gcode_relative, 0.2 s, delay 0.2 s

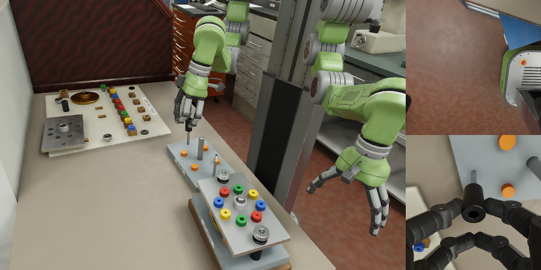R 474 11 109, 23 -9 -97, 35 94 -1, 16, tips 19 -15 146, 18 16 146, -18 6 143, -18 -5 142. L 358 468 72, 0 0 -100, 0 -100 0, 126, tips 18 74 147, 18 -74 147, -18 -74 147, -18 74 147. Base. Camera 914 590 520, -57 -63 -53, -77 64 7

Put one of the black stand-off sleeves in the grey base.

T1 G91 G1 X0.1 Y0.2 Z-19.7 A0.3 B-0.5 C0.0 S0.7
